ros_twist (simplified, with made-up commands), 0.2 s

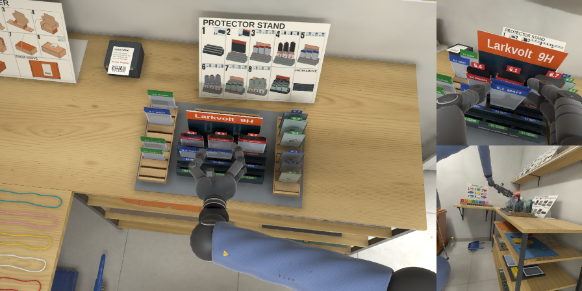R 929 -44 1067, 91 -5 -42, 2 -99 15, 72, tips 0 -48 177, 15 45 178, -15 48 178. Base. Camera 518 -47 2200, 36 0 -93, 1 -100 0

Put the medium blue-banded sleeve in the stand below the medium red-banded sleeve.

twist: {linear: {x: -0.004, y: -0.004, z: -0.020}, angular: {x: 0.00, y: 0.00, z: 0.00}}
gripper: {position: 0.068}
thumb: {thumb_x: 0.000, thumb_y: 0.000, thumb_z: 0.000}
index: {index_x: 0.000, index_y: 0.000, index_z: 0.000}
middle: {middle_x: 0.000, middle_y: 0.000, middle_z: 0.000}
cmd_vel: {linear: {x: 0.000, y: 0.000}, angular: {z: 0.00}}
